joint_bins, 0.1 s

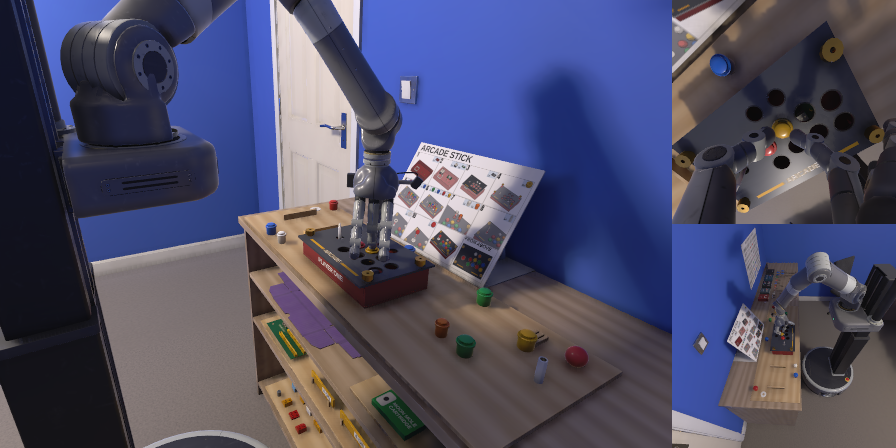R joints -34 51 -39 116 49 41 73, 528 0 106, 0 0 -100, -66 -75 0, 18, tips 0 -24 176, 30 124 157, 0 18 178, -30 124 157. Torso joints 871. Base. Camera -5 -688 477, 49 79 -36, 85 -53 1

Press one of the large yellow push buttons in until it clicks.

128 128 128 128 128 128 128 15 128 129 128 128 128 128 128 127 128 128 128 128 128 128 128 128
